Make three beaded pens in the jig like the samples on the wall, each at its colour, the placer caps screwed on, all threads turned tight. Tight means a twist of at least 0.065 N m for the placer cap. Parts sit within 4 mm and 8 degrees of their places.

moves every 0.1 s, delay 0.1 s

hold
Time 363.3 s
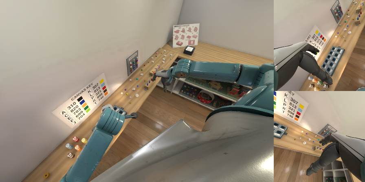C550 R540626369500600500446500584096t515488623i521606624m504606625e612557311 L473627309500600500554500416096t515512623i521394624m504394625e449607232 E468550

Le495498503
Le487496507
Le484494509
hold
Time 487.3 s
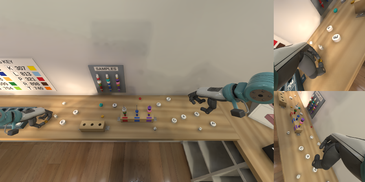C545 R573598324500600501443499582014t517526606i517568608m506544574e637552252 L376637325500600500465500406004t517468606i518442607m507456573e371553242 E500545

L508471500500508500500m500500497
L516466500500512500500t500495498i501506498m500500497
L528467502500514500500t500496499m500500497
L540472502500514500500m500500497
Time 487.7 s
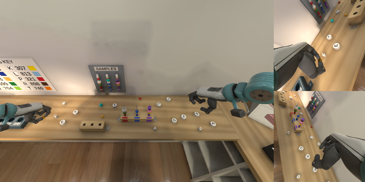C545 R573598324500600501443499582014t517526606i517568608m506544574e637552252 L383624326500600500451500413002t518466606i519442608m507456569e370548240 E500545

L548477502500515500500m500500497
L551482502500516500500
L552483502499516499500m500500497
L552483502499516499500
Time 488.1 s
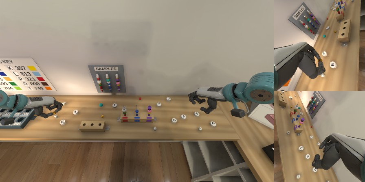C545 R573598324500600501443499582014t517526606i517568608m506544574e637552252 L407614327500600500430500428002t518466606i519442608m507456565e371550243 E500545

L552483502500516500500
L552484502500515500500m500499498
L552485502500515499500e510512525
L552486502500516499500
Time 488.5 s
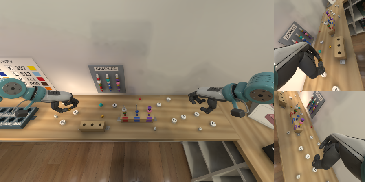C545 R573599324500600501443499582014t517526606i517568608m506544574e637553252 L427608328500600500417500444003t518466606i519442608m507455563e374556253 E500545

L553488502500516500500
L554490502500516500500
L554491502500516499500
L553492502500515499500
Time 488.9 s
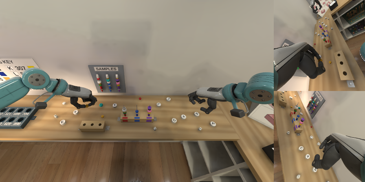C545 R573599324500600501443499582014t517526606i517568608m506544574e637553252 L450603329500600500406500465003t518466606i519442608m507455563e383562267 E500545

L554493502500515500500
L554494502500516500500e534506537
L554496502500516500500e537504535
L554498502500515499500e541504532
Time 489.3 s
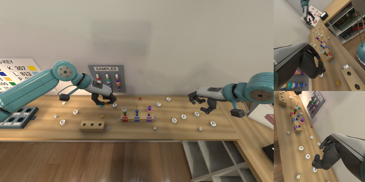C545 R573599324500600501443499582014t517526606i517568608m506544574e637553252 L474601330500600500401500488003t518466606i519442608m507455563e397565283 E500545

L555499502500515500500e544503530
L555500502500516500500
L554500502501516500500
L554499502501515499500
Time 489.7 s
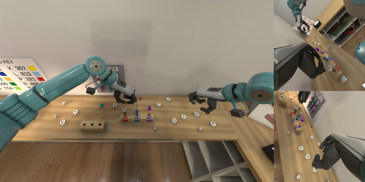C545 R573599324500600500443499582014t517526606i517568608m506544574e637553252 L497601331500600500401500512003t518466606i519442608m507455563e418566296 E500545

R500500500 L551500501500514499500
L547500501500513500500
L536500501501511500500
L525499501501507500500
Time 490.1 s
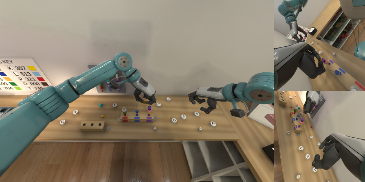C545 R573599324500600501443499582014t517526606i517568608m506544574e636553252 L517600331500600500405500531003t518466606i519442608m507455563e439564301 E500545

L512500500500503500500
hold
L500500501
hold
hold
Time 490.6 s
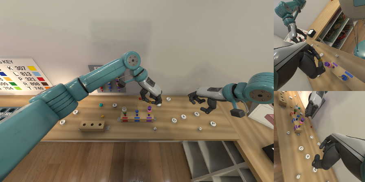C545 R573599324500600501443499582014t517526606i517568608m506544574e637553252 L520600332500600500406500534003t518466606i519442608m507455563e443563302 E500545

L500505500
L500510499
L500512499
L500511500
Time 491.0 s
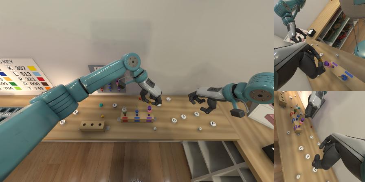C545 R573599324500600501443499582014t517526606i517568608m506544574e637553252 L521604331500600500406500534003t518466606i519442608m507455563e443565301 E500545

L500507500
hold
hold
hold
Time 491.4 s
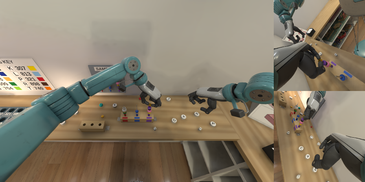C545 R573599324500600501443499582014t517526606i517568608m506544574e637553252 L521606331500600500406500534003t518466606i519442608m507455563e443566301 E500545

L501505500
L502510499i501506496
L502508499
hold
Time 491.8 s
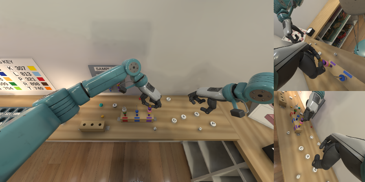C545 R573599324500600501443499582014t517526606i517568608m506544574e637553252 L521608331500600500406500534003t518466606i519442608m507455563e443567300 E500545

hold
hold
R493503505500497499500 L500501500t500497499i501505497
R485507511501494499500 Lt500499500i500502499
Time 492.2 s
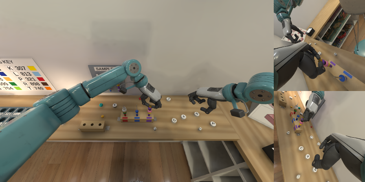C545 R572599325500600501441500581014t517526606i517568608m506544574e636554253 L521608331500600500406500534003t518466606i519442608m507455563e443567301 E500545

R476512517502492499500 Lt500501500i500499500
R469516522502490498500e481522532 L500498500t500501500i500499500
R463518525503487498500 L499489500500498500500t500502501i500498500e495493502
R461518527504486498500 L496481501500496499500t500503501i500498500e490490503
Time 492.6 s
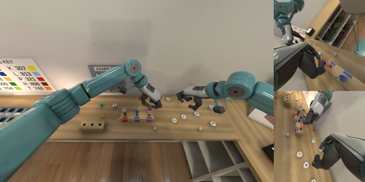C545 R557607335502600504428498569014t517526606i517568608m506544574e628563266 L521605331500600500405500532006t518468607i518440608m507455563e443566301 E500545

R461519527504486498500 L485482503500493500500t499506499i499493500m500501502
R461519527503487498500 L473487505500489500500t500507500i499492500m500501505
R460519527503487498500 L460494508500485500500t500504500m500502507
R460519527504486498500 L451500510500483500500t500501500m500501507
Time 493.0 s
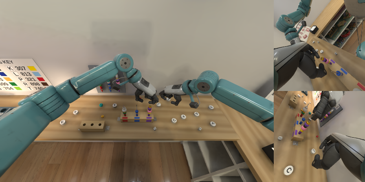C545 R542614346504600509417498555014t517526606i517568608m506544574e613571280 L510601333500600500402500517015t517475607i517432608m507457568e430565300 E500545

R461519527504486498500 L447503511500482500500m500500506
R461519527504486498500 L446504511500481500500
R461518527504486498500 L445505511500481500500
R462519526504487498500 L445507512499481500500e458499477
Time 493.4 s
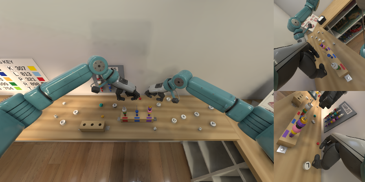C545 R523623359504599515406499533014t517526606i517568608m506544574e594574292 L484603338500600500401500486015t517475607i517432608m507457573e410567292 E500545

R464517525504488498500 L446509511499481500500m500500501e462498476
R468516523503489498500 L446510511500481500500e466498475
R475512518503491499500 L446511511500481500500
R483509512502494499500 L446512511500481500500
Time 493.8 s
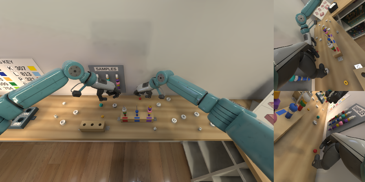C545 R510629368504598520402500519014t517526606i517568608m506544574e574573298 L460608343501600500409501458015t517475607i517432608m507457574e395566281 E500545

R493505507 L447514511500481500500
R498501502501499500500 L448515511500481500500
R501500500 L448516511500481501500
L447516511500481501500
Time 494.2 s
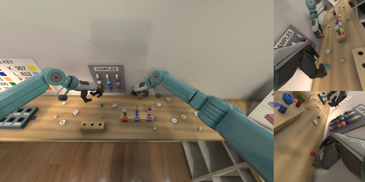C545 R509630369503598521401500517014t517526606i517568608m506544574e570573299 L440613347500600500422500437015t517475607i517432608m507457574e387566271 E500545

L447516511500481500500
L448517511500481500500
L448517511500481500500e492496489
L448516511500481500500
